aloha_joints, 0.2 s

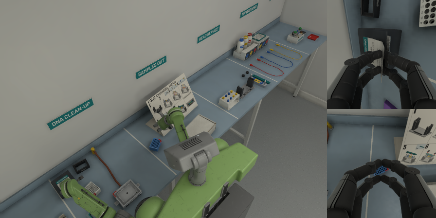R joints 10 -14 87 77 67 -148 142, 546 -250 249, 60 1 -80, 5 -100 3, 0, tips 18 -5 146, 18 8 146, -18 5 146, -18 -8 146. L joints 21 13 46 63 44 -101 14, 691 366 102, 64 0 -77, -77 0 -64, 0, tips 19 6 145, 18 -5 145, -18 -5 145, -18 6 145. Torso joints 680. Base. Camera -251 401 1429, 53 -47 -71, -69 -72 -5
[0.358, 0.229, 0.795, 1.107, 0.774, -1.767, 0.245, 0.00, 0.019, 0.006, 0.145, 0.018, -0.005, 0.145, -0.018, -0.005, 0.145, -0.018, 0.006, 0.145, 0.177, -0.249, 1.516, 1.338, 1.176, -2.582, 2.470, 0.00, 0.018, -0.005, 0.146, 0.018, 0.008, 0.146, -0.018, 0.005, 0.146, -0.018, -0.008, 0.146, 0.680, 0.000, 0.000, 0.000]

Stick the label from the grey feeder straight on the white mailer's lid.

[0.354, 0.259, 0.800, 1.084, 0.779, -1.785, 0.259, 0.00, 0.019, -0.008, 0.137, 0.018, 0.018, 0.132, -0.018, 0.018, 0.132, -0.018, -0.017, 0.132, 0.177, -0.248, 1.515, 1.337, 1.176, -2.582, 2.470, 0.00, 0.018, -0.003, 0.144, 0.018, 0.004, 0.145, -0.018, 0.001, 0.144, -0.018, -0.005, 0.145, 0.680, 0.000, 0.000, 0.000]
